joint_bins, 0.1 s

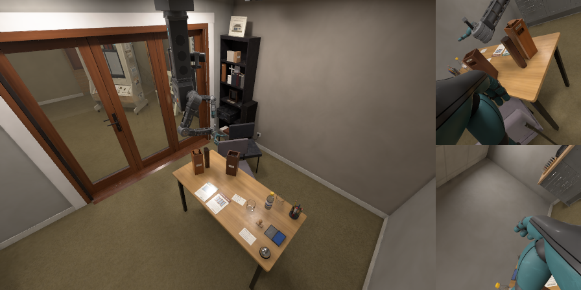R joints -36 10 -5 113 97 101 14, 234 -472 427, 57 -82 2, -82 -57 1, 96, tips 15 -31 111, 21 124 112, 4 124 113, -13 125 109. L joints 18 41 -40 109 78 -80 -70, 367 127 370, 0 -1 -100, 35 94 -1, 78, tips 15 -1 124, 21 -93 125, 4 -93 125, -12 -94 122. Torso joints 754. Base. Camera -397 -1748 1465, 32 72 -62, 91 -41 1

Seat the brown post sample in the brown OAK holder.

128 128 128 128 128 128 128 255 128 128 128 128 128 128 128 128 128 128 128 128 128 128 128 128 128 128 128 207 128 128 128 128 128 128 128 128 128 128 128 128 128 127 128 125
